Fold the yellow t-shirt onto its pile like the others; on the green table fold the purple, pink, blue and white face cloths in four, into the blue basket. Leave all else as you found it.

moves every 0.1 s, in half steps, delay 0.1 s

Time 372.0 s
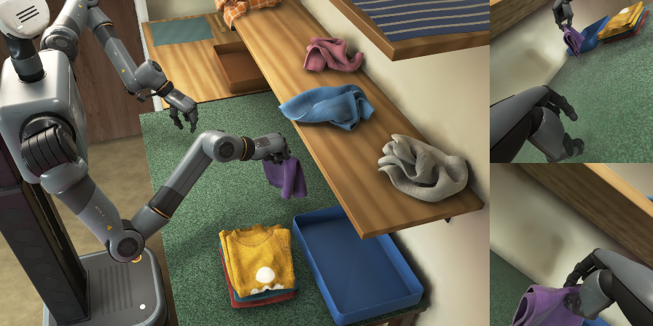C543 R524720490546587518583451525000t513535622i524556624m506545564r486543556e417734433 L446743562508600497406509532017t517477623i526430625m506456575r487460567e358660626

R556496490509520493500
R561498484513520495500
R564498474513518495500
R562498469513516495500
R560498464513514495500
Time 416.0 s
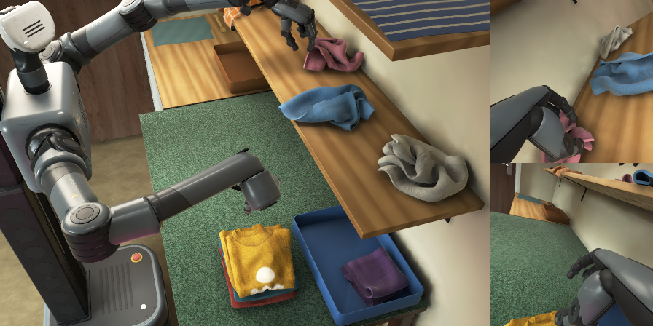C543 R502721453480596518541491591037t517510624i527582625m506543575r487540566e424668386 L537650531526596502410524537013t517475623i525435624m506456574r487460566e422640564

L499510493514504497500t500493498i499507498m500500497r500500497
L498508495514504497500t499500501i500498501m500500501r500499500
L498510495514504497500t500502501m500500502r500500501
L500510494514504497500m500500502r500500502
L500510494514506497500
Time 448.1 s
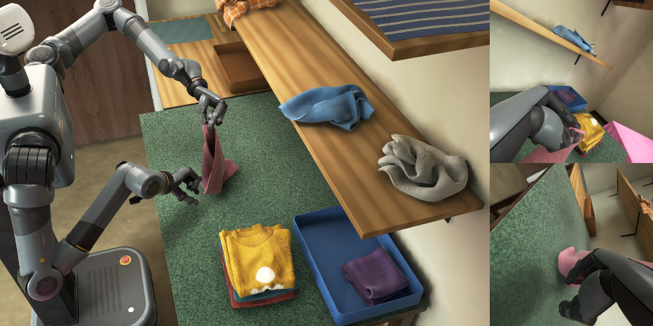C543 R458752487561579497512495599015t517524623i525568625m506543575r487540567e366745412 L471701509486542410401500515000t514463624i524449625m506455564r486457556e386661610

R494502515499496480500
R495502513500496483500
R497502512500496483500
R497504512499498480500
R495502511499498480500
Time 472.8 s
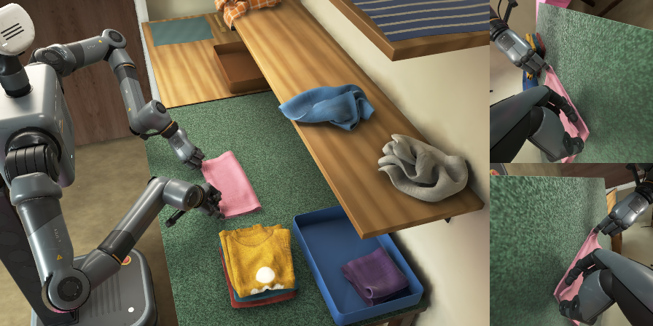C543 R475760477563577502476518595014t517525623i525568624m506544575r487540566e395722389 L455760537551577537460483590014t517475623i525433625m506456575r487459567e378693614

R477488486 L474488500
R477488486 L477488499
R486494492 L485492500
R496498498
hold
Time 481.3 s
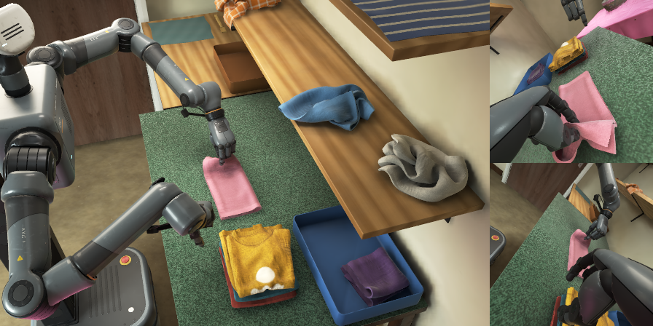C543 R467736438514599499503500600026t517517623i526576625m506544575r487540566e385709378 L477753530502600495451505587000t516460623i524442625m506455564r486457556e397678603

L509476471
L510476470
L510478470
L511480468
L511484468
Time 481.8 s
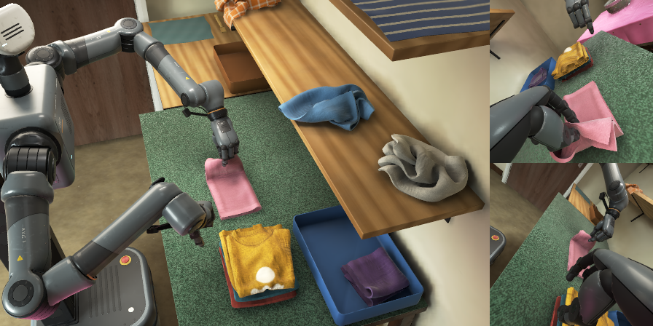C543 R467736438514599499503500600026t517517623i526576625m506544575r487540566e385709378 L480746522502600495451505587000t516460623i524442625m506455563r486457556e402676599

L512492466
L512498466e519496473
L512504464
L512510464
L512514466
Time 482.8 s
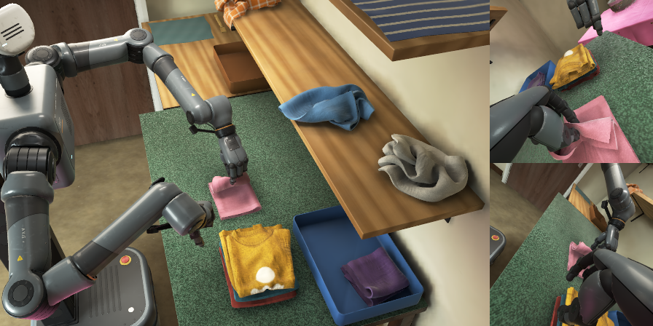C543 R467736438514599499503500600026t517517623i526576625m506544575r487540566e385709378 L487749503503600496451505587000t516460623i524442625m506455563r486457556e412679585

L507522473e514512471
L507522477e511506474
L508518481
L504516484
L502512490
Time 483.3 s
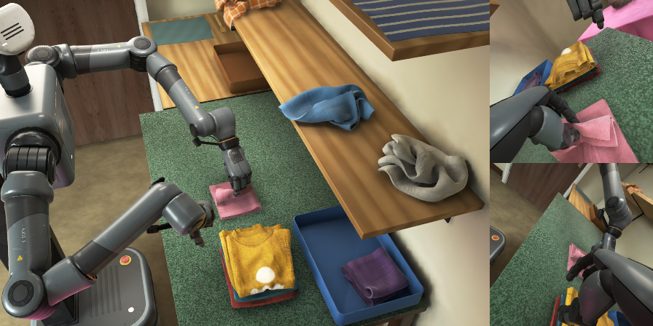C543 R467736438514599499503500600026t517517623i526576625m506544575r487540566e385708378 L489755496503600496451505587000t516460623i524442625m506455563r486457556e415682577

L502508494
L500504496
hold
hold
hold
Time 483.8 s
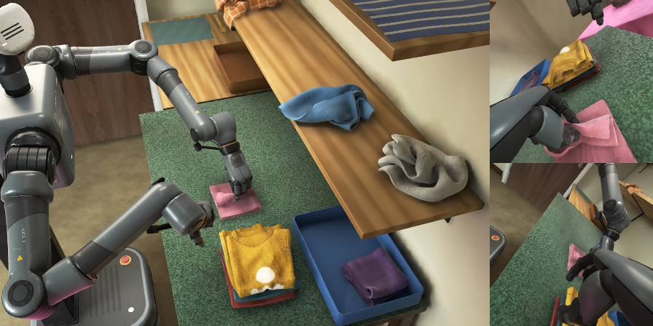C543 R467736438514599499503500600026t517517623i526576625m506544575r487540566e385708378 L490757494503600496451505587000t516460623i524442625m506455563r486457556e415683575

hold
L501498503496500498500t502490497i499512496m500500501r500500501
L500498506493500497500t501503500i500500499m500501505r500502504
L497500507493500497500t501518501i501487500m500502510r500501505
L496500509493500495500t501522500i502482500m500500508r500503507
L497498507493500495500t501521500i502482500m500500506r500502507
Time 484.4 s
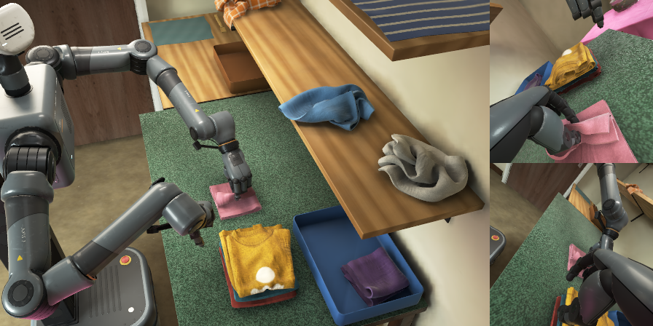C543 R467736438514599499503500600026t517517623i526576625m506544575r487540566e385708378 L489757495505599491451510587006t517469624i525436625m506457570r487459560e414684578

L497500507493500497500t500511500i501491500m500500503r500501505
L499500508491500496500t500504500i500498500
L497500507491500496500m500500501
L500498506493500495500t500499500
L500498506493500495500
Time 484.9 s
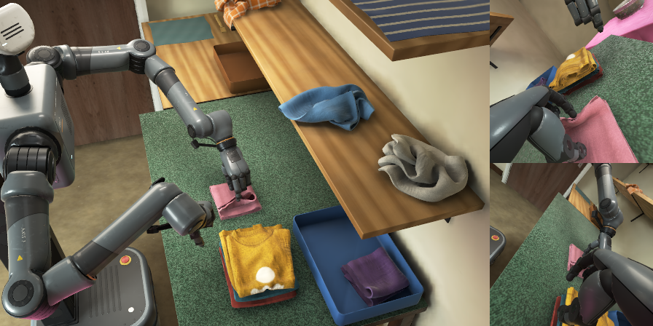C543 R467736438514599499503500600026t517517623i526576625m506544575r487540566e385708378 L489757497509598484452519586027t517484624i526424625m506456575r487460566e412686583

L498500506493500497500
L497500507493500497500
L499498508493500495500
L497498507493500497500
hold
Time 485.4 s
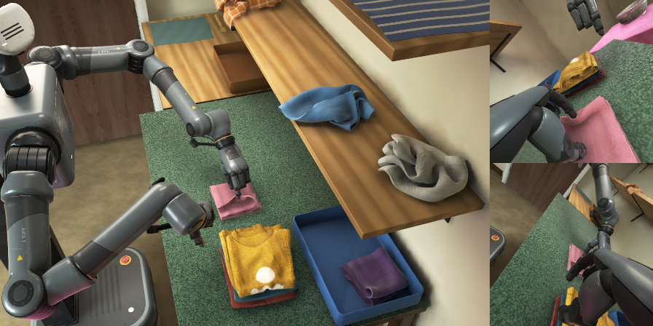C543 R467736438514599499503500600026t517517623i526576625m506544575r487540566e385708378 L489756499513597477453526584027t517483624i526424625m506456575r487460566e409689586

L499500502498500499500
hold
hold
hold
L501494492
L505488483
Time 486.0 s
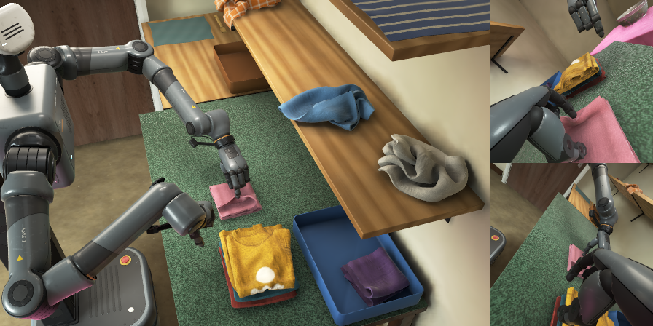C543 R467736438514599499503500600026t517517623i526576625m506544575r487540566e385708378 L489756499514596476453528584027t517483624i526424625m506456575r487460566e409690587

L508478475
L506466474
L500450485e507466499
L494438498e499458513
L484436513502496501500
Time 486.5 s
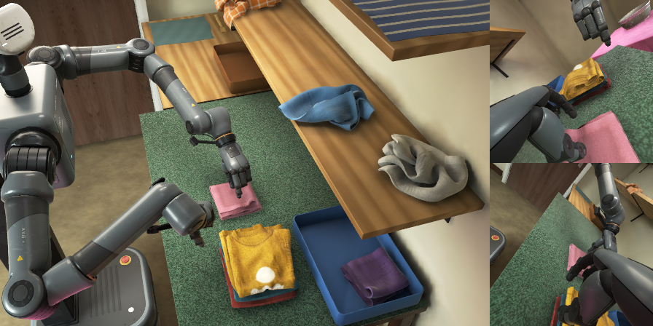C543 R467736438514599499503500600026t517517623i526576625m506544575r487540566e385708378 L490748494513596476453528584027t517483624i526424625m506456575r487460566e411685585

L473444528502492501500
L469460545502492501500
L465474559501492503500
L465484566501492503500
L464488567502492501500e450476553
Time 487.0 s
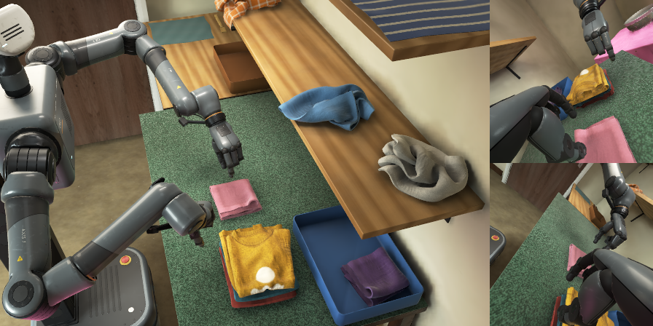C543 R467736438514599499503500600026t517517623i526576625m506544575r487540566e385709378 L483735503514597478447526581027t517483624i526424625m506456575r487460566e404675596

L464492567502492501500
L464494567501494503500
L464496567501494503500
L464498567501492503500
L462500567500492504500
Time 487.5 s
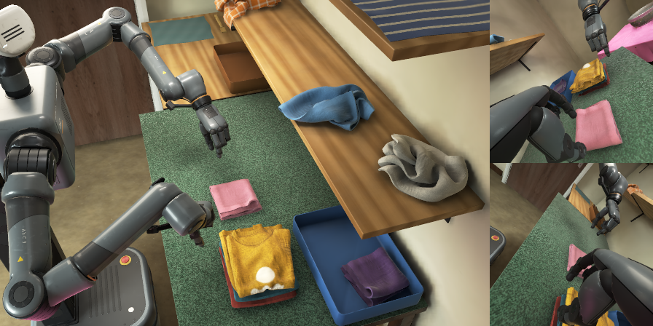C543 R467736438514599499503500600026t517517623i526576625m506544575r487540566e385709378 L473733522515597480441525577027t517483624i526424625m506456575r487460566e389670610

L462500567498492506500
L462500567498492506500e439478527
L462502567500492506500e444478520
L465502566500494504500e443482518
L465502566498494504500
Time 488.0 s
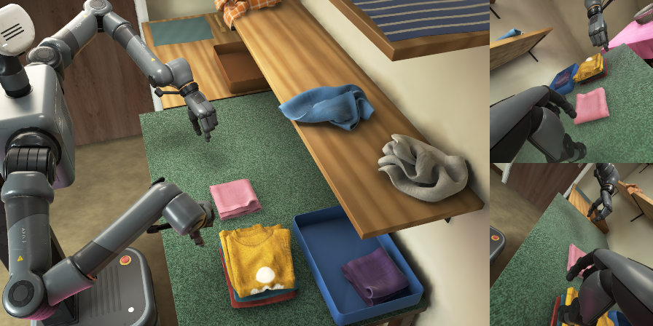C543 R467736438514599499503500600026t517517623i526576625m506544575r487540566e385709378 L462733541513597480434523572027t517483624i526424625m506456575r487460566e372666618

L465502564498492506500
L467502560498492506500
L472504553500494504500
L476504542500496504500
L483502532
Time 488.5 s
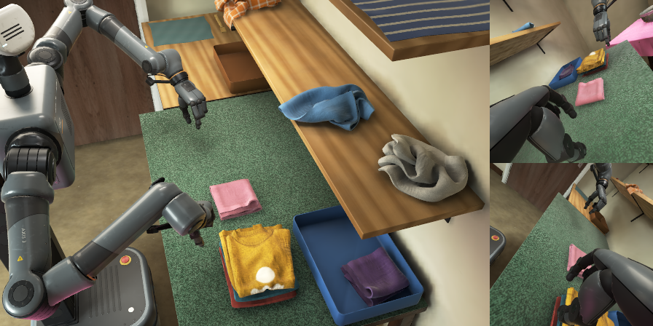C543 R467736438514599499503500600026t517517623i526576625m506544575r487540566e385709378 L453734558511597480429522567027t517483624i526424625m506456575r487460566e356663622

L488502523499498502500
hold
L498498504
L500498500
hold
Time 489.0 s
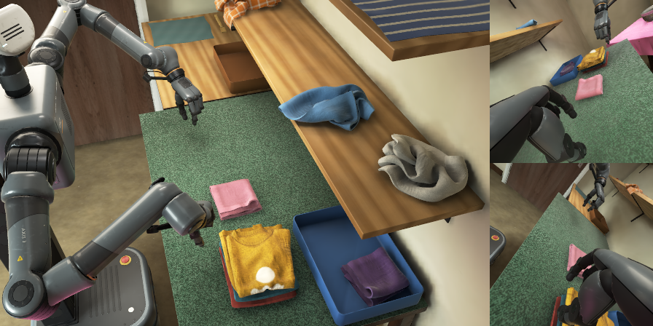C543 R467736438514599499503500600026t517517623i526576625m506544575r487540566e385709378 L450734563510597479427521565027t517483624i526424625m506456575r487460566e352662622

R499500502t500498500i500501500
R501500513
R504500528499500502500
R505500545498498504500
R507500563497496503500
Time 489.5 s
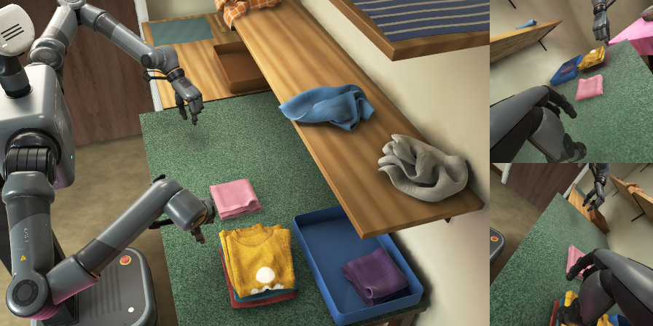C543 R467736442513599499503501600028t517516623i526577625m506544575r487540566e387708378 L450734563510597480427521566027t517483624i526424625m506456575r487460566e352662622

R510502575497496503500
R514502583497496503500
R515502586497496503500
R515504586498496504500
R517504585498496504500
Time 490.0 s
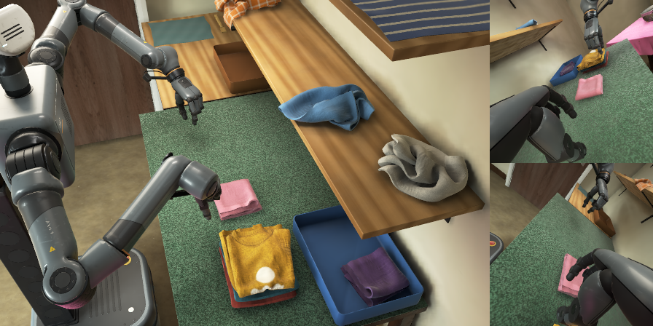C543 R471737464510599496499505600028t517516623i526577625m506544575r487540566e403706383 L450734563510597480427521565027t517483624i526424625m506456575r487460566e352662622

R519504586497494503500
R521506586496494505500
R522510584496496505500
R523518581497496503500
R525526577497494503500 L500500500
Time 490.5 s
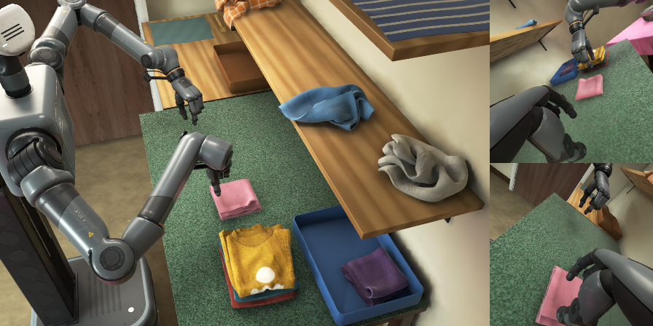C543 R476740487505600492494509599028t517516623i526577625m506544575r487540566e423710399 L450734563510597480427521565027t517483624i526424625m506456575r487460566e352662622

R524536574495494502500
R523542570495496502500
R523544561497496501500
R521540550497496501500
R515532536
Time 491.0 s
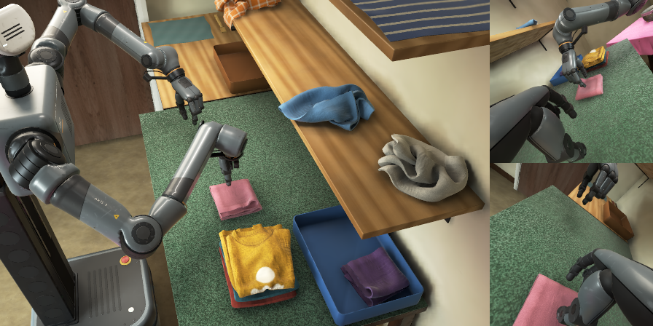C543 R483751506502599487488513598028t517516623i526577625m506544575r487540566e434713418 L450734563510597480427521565027t517483624i526424625m506456575r487460566e352662622

R511522526498498499500
R505512513
hold
hold
hold
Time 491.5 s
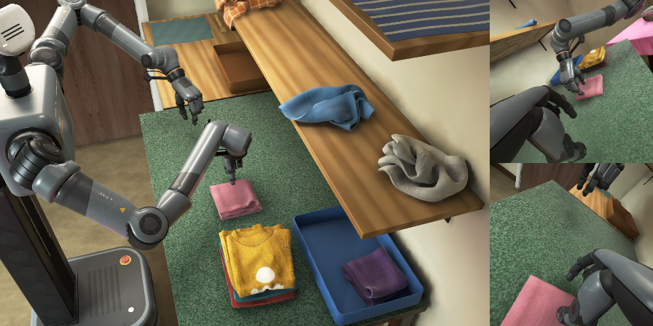C543 R485755510502599486487514598028t517516623i526577625m506544575r487540566e436714425 L450734563510597479427521566027t517483624i526424625m506456575r487460566e352662622

R501502498
R501506498
R501510498
R501514498
R501516498
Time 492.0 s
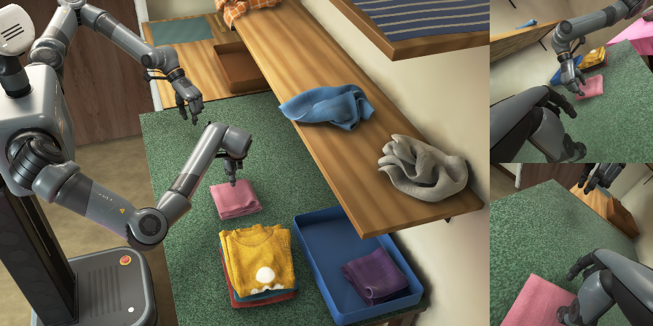C543 R485756510502599486487514598028t517516623i526577625m506544575r487540566e436714425 L450734563510597479427521566027t517483624i526424625m506456575r487460566e352662622

R501514498
R501514498
R502514496
R500514496
R500514496
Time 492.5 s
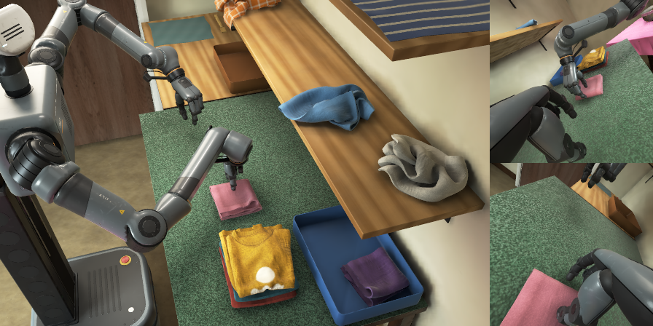C543 R485761509502599486487514598028t517516623i526577625m506544575r487540566e435716425 L450734563510597479427521566027t517483624i526424625m506456575r487460566e352662622

R501512498
R500508500
R500504500
hold
hold
R500500496502500501500t500503500i500498500
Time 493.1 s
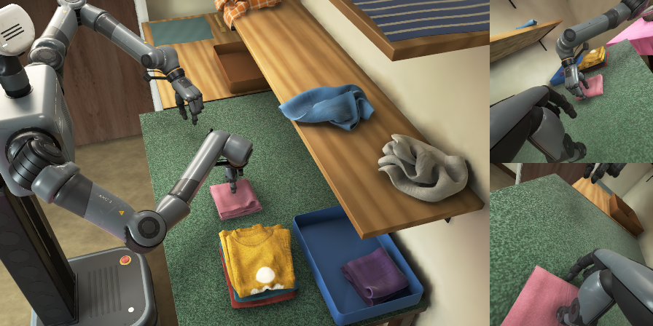C543 R485763509502599486487514598028t517516623i526577625m506544575r487540566e434717425 L450734563510597479427521565027t517483624i526424625m506456575r487460566e352662622

R501500492504500502500t500505500i500496500
R501500492t500505500
R501500492t500504500i499496500
R501500492t500503500i500496500
R500500494t500503500
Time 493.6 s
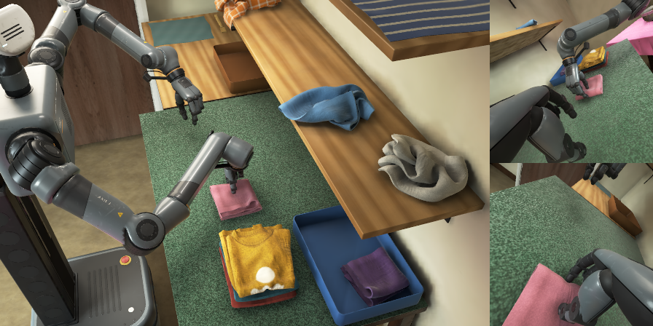C543 R486763507502599487487513598020t517521623i526572625m506544575r487540566e434717423 L450734563510597479427521565027t517483624i526424625m506456575r487460566e352662622

R501500492t500503500i500496500
R501502492t500503500
R501502492t500503500i499496500
R501500492t500503500i499496500
Ri499495500
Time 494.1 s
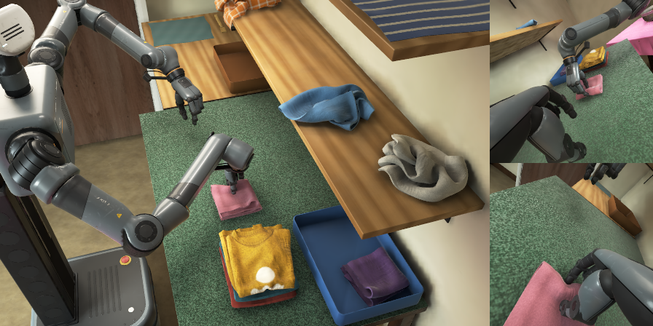C543 R486763505502599487487513598013t517526623i525569625m506544575r487540566e433717422 L450734563510597479427521565027t517483624i526424625m506456575r487460566e352662622

Rt500503500i499495500
Ri499495500
Rt500503501i499495500
R500502500i499494500
Rt500504500i499494500
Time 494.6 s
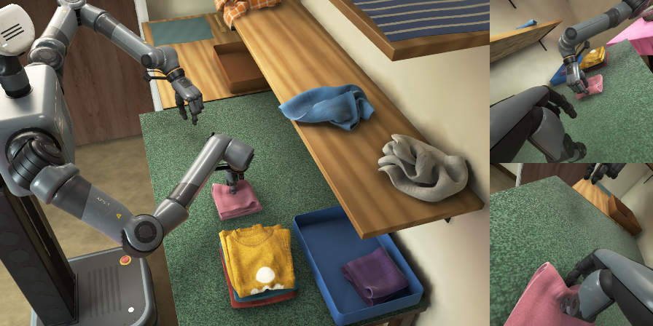C543 R486763505502599487487513598007t517529624i525562625m506544575r487540566e433717422 L450734563510597479427521565027t517483624i526424625m506456575r487460566e352662622

Rt500506500i499494500
Rt500507499i499493499
Rt500507499i499492499
Rt500503499i499492499
Rt501509498i499491497m500500499
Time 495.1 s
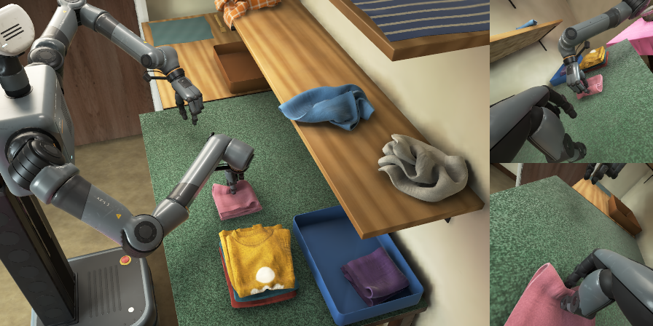C543 R486763505502599487487513598003t516531624i524557626m506544575r487540566e433717422 L450734563510597479427521566027t517483624i526424625m506456575r487460566e352662622

Rt502516496i499485494m500500497r500500497
Rt502522493i498482491
Rm500500497r500500497
Rm500500497r500500497
Rm500500497r500500497
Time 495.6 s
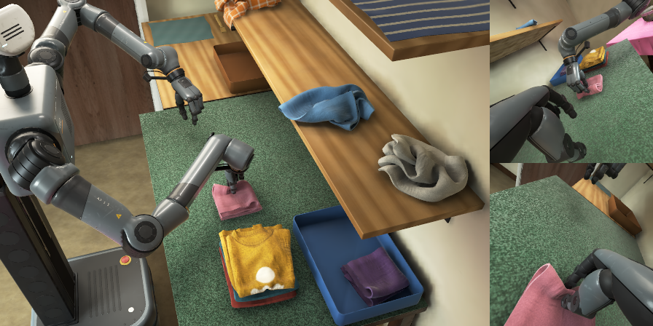C543 R486763505502599487487513598000t516533624i524555625m506544572r487540563e433717422 L450734563510597480427521566027t517483624i526424625m506456575r487460566e352662622

R500500500m500500497r500500497
R500496500m500500497r500500497
R500492500m500500497
R500490500m500500497r500501498
R500490500m500500497r500501498
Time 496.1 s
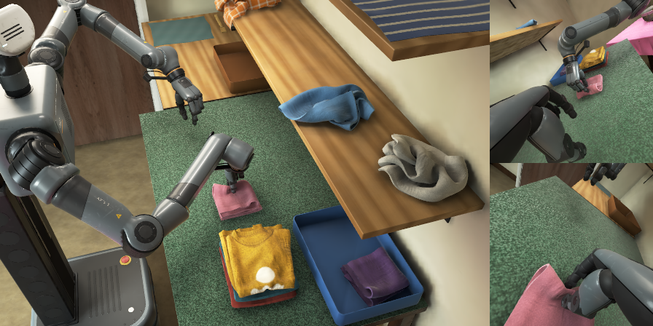C543 R486762505502599487487513598000t516533624i524555625m506544567r487540559e433716421 L450734563510597479427521566027t517483624i526424625m506456575r487460566e352662622

R502488496503500499500
R503486493m500501498r500501499
R502484490502502501500
R503478488r500501499
R503476486502502501500r500501499
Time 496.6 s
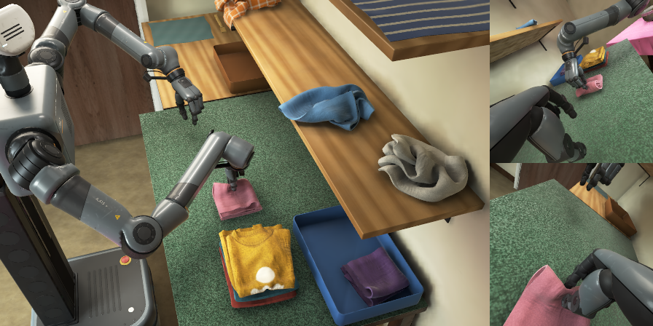C543 R486758503502599489488511599000t516534624i524555625m506545564r487542557e433716420 L450734563510597479427521565027t517483624i526424625m506456575r487460566e352662622

R503472486504502502500
R505468483
R506462481504502500500
R506458481504504500500
R504458480504506502500
